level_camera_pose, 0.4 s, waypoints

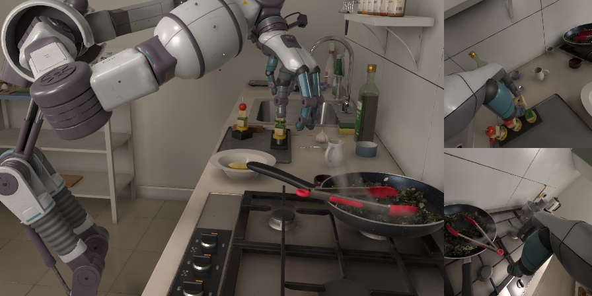R 148 211 846, -3 100 -2, 39 -1 -92, 76, tips 21 10 153, 30 106 155, 5 106 155. L 208 276 1458, -5 98 -17, -97 0 25, 11, tips 21 -36 153, 23 -80 154, 9 -55 79. Base. Camera 480, 0 32 95, 100 0 0
R537553461497600498539499408076t500500500i500500500m500500500 L552569614495598483403500525011t500500500i500500500m500500500 B500500500

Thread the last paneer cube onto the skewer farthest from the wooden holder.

Ri500501500m500499500 L552569615496598483403500525000t501492498i501508498m500499500
